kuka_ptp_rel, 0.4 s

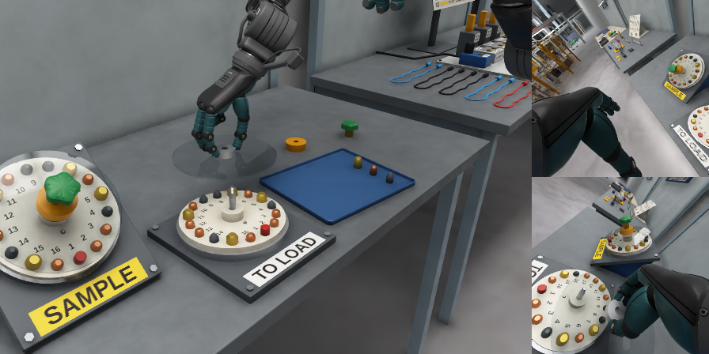R joints 15 40 -44 108 5 -72 66, 494 -220 145, 0 0 -100, 96 -26 0, 31, tips 16 23 124, 23 69 125, 5 68 125, -10 42 56. L joints 27 -7 -20 122 -11 -115 15, 499 94 436, 0 0 -100, -100 0 0, 96, tips 15 12 123, 21 -106 124, 4 -106 125, -13 -107 122. Torso joints 561. Base. Camera 1038 378 507, -65 -60 -47, -68 73 1

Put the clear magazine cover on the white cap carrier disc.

R: PTP_REL {A1 6.97, A2 -7.09, A3 -4.24, A4 -7.84, A5 1.63, A6 3.35, A7 -7.68}
R: GRIP(16.7)
R: SET_thumb({thumb_x -1.8, thumb_y 0.3, thumb_z -0.1})
R: SET_ring({ring_x -1.0, ring_y 1.0, ring_z -0.9})
L: PTP_REL {A1 -0.14, A2 0.00, A3 -0.06, A4 0.04, A5 -0.03, A6 0.07, A7 0.06}
